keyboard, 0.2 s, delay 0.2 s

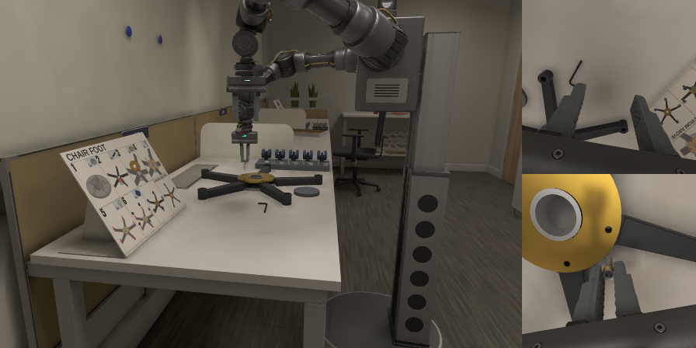R -70 324 1613, 0 100 0, -100 0 2, 12. L -44 97 1127, 0 100 0, -97 0 -23, 50. Base. Camera 429, 0 24 97, 100 0 0

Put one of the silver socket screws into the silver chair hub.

R> s2 q1 x12
